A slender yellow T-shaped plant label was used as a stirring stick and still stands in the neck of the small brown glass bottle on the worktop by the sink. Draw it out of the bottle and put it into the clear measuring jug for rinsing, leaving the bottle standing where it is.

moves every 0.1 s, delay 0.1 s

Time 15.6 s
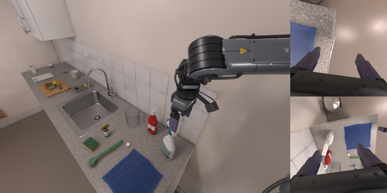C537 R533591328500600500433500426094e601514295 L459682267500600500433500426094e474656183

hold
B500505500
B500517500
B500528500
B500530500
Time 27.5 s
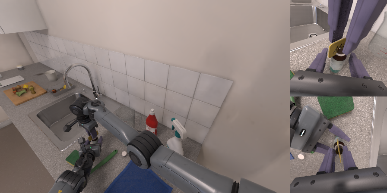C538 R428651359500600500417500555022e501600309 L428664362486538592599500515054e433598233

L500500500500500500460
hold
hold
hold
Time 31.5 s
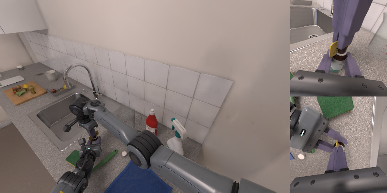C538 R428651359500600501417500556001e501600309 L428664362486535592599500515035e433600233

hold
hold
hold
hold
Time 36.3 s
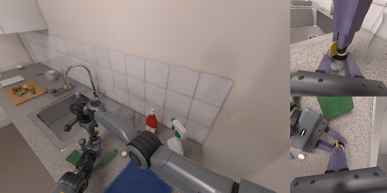C538 R428651359500600501417500556001e501600309 L428664362486535593599500515035e433600233

hold
hold
hold
hold
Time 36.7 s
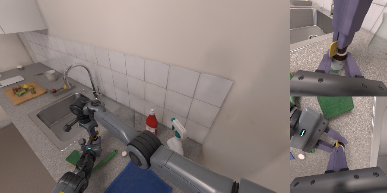C537 R428651359500600501417500556001e501600309 L428664362486534593599500515035e433600233

hold
hold
hold
hold
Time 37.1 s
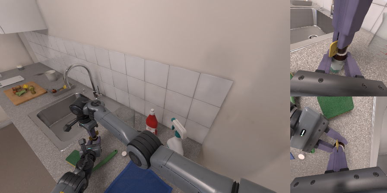C537 R428651359500600501417500556001e501600309 L428664362486534593599500515035e433600233

hold
hold
hold
hold
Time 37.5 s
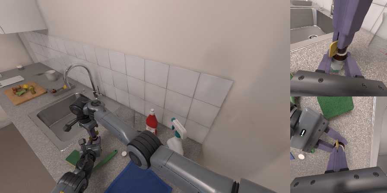C537 R428651359500600500417500556001e501600309 L428664362486534593599500515035e433600233

R499484500
L499516499
hold
hold
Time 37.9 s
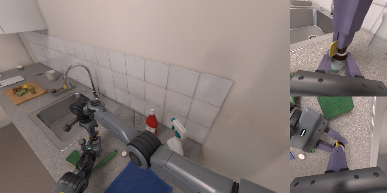C538 R428651359500600501417500556001e501600309 L428664362486534593599500515035e433600233

L499516498
hold
hold
hold
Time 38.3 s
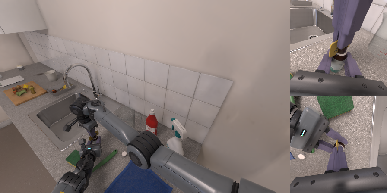C537 R428651359500600501417500556001e501600309 L428664363486534593599500515035e433600233

hold
hold
R499484500
hold
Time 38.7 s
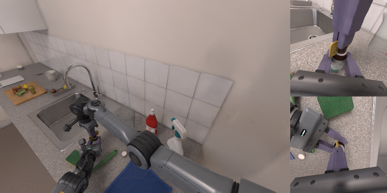C537 R428651359500600501417500556001e501600309 L428664362486534593599500515035e433600233

hold
hold
hold
hold
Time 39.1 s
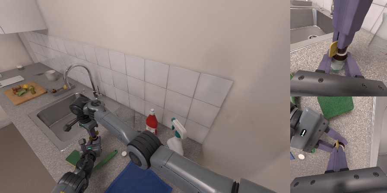C538 R428651359500600500417500556001e501600309 L428664362486534593599500515035e433600233

hold
L499517498
hold
hold
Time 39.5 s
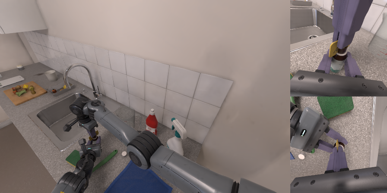C538 R428651359500600500417500556001e501600309 L428664362486534593599500515035e433600233

R499483500
hold
hold
hold
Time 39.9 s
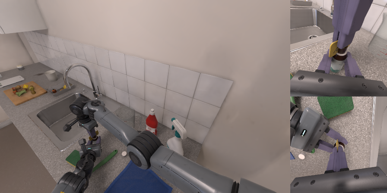C538 R428651359500600500417500556001e501600309 L428664362486534593599500515035e434600233

L499517498
hold
hold
hold
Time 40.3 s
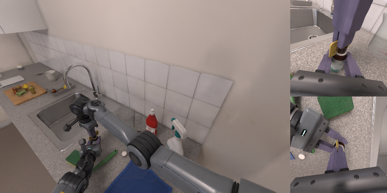C538 R428651359500600500417500556001e501600309 L428664363486534593599500515035e434600233

hold
hold
hold
hold
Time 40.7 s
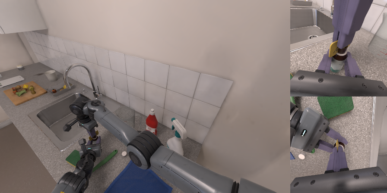C538 R428651359500600500417500556001e501600309 L428664363486534593599500515034e434600233

hold
hold
hold
hold
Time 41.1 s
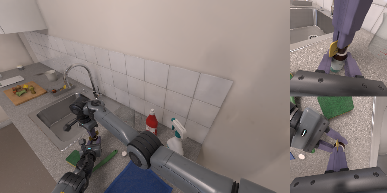C538 R428651359500600500417500556001e501600309 L428664363486534593599500515034e434600233

hold
R499484500
hold
R499485500
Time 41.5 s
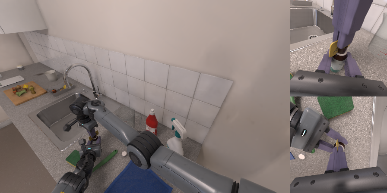C538 R428651359500600500417500556001e501600309 L428664363486534593599500515035e434600233

hold
L499516498
hold
hold
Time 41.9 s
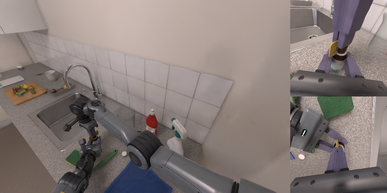C537 R428651359500600500417500556001e501600309 L428664363486534593599500515034e434600233

hold
hold
hold
hold
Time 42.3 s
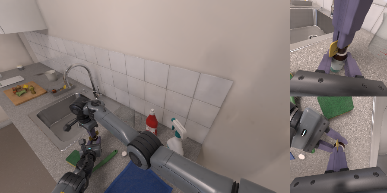C537 R428651359500600500417500556001e501600309 L428664363486534593599500515034e434600233

hold
hold
hold
hold
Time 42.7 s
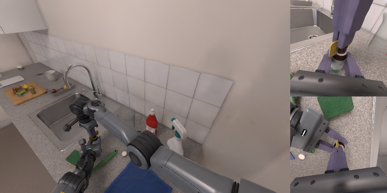C537 R428651359500600500417500556001e501600309 L428664363486534593599500515034e434600233

hold
hold
hold
hold
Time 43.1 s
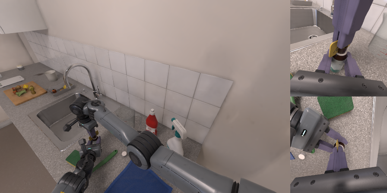C537 R428651359500600500417500556001e501600309 L428664363486534593599500515034e434600233

hold
hold
hold
hold
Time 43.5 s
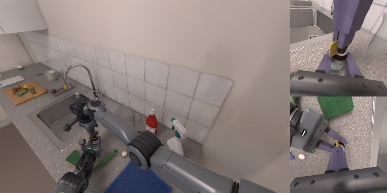C537 R428651359500600500417500556001e501600309 L428664363486534593599500515034e434600233

hold
hold
hold
hold
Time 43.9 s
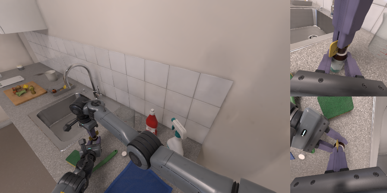C537 R428651359500600500417500556001e501600309 L428664363486534593599500515034e434600233

hold
hold
hold
hold
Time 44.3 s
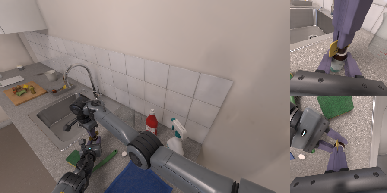C537 R428651359500600500417500556001e501600309 L428664363486534593599500515034e434600233

hold
hold
hold
hold
